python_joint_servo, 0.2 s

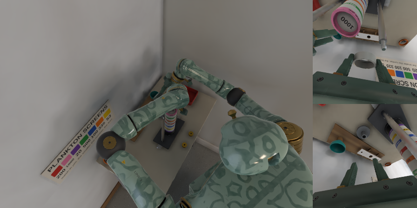R joints 72 22 -44 77 107 -106 -4, 622 -92 173, 11 52 -84, -98 22 0, 42. L joints 115 13 -90 103 116 -124 150, 528 28 282, 50 17 -85, -32 95 0, 57. Torso joints 245. Base. Camera 116 291 1051, 46 -30 -83, -57 -82 -1
right.servo_j([1.263, 0.387, -0.764, 1.345, 1.874, -1.849, -0.076])
right.gripper.move(0.042)
left.servo_j([2.003, 0.221, -1.567, 1.797, 2.023, -2.169, 2.618])
left.gripper.move(0.057)
torso.move(0.245)
base.move(0.000, 0.000, 0.000)

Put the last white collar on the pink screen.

right.servo_j([1.190, 0.352, -0.754, 1.264, 1.832, -1.809, -0.290])
left.servo_j([2.089, 0.083, -1.601, 1.708, 2.117, -2.164, 2.719])
left.gripper.move(0.052)
